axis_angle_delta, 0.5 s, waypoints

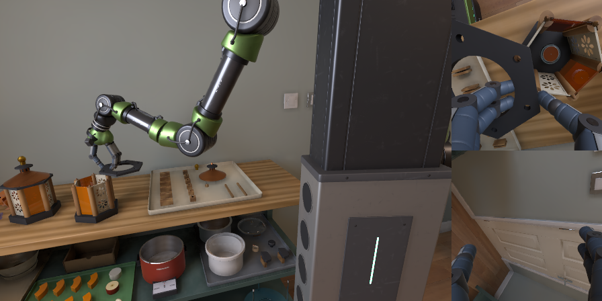R 476 -258 247, 84 -8 -54, 53 -5 84, 126, tips 0 -75 146, 12 74 147, -12 74 147. L 281 750 180, 1 -6 -100, 12 99 -6, 25, tips 0 21 144, 12 -21 146, -12 -22 147. Base. Camera -594 288 487, 96 1 -29, 0 -100 -3

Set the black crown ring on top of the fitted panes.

right position: 0.0 0.0 0.0; rotation: 0.48 0.08 -0.88 0.1; index: 0.0 0.0 0.0; middle: 0.0 0.0 0.0
left position: -3.9 10.9 -1.6; rotation: -0.03 0.07 1.00 13.3; gripper: 1.0; thumb: 0.0 -2.3 -1.0; index: 0.0 2.1 -0.8; middle: 0.0 2.2 -0.8
base: 0.0 0.0 0.0
